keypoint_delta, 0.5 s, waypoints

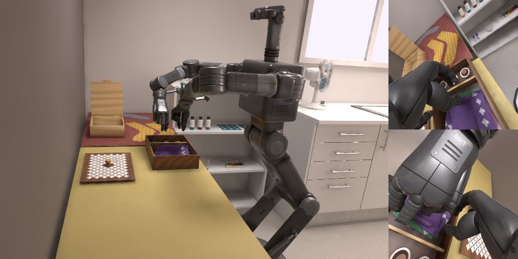R -120 432 1485, 0 100 0, 25 0 -97, 26, tips 15 26 125, 23 68 126, 6 67 125, -10 40 66, -21 39 60. L -27 434 1514, 0 100 0, 32 0 -95, 26, tips 15 -26 124, 24 -67 125, 6 -68 125, -10 -41 66, -21 -39 60. Base. Camera 587, 2 28 96, 100 -7 0

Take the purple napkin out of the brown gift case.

R500500506499501504501501495t500500500i500500500m500500500r500500500l500500500 L501500507498500503501500494t500500500i500500500m500501500r500500500l500500500 B500500500
